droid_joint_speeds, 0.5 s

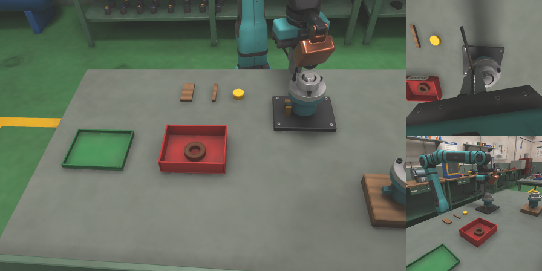R joints -16 -18 113 0 85 -3, 456 116 137, 1 0 -100, -34 94 0, 4. Camera 1178 55 662, -67 -16 -73, -16 98 -7

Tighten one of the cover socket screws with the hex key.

[-0.02, 0.01, -0.01, -0.01, 0.01, 2.09, 1.00]
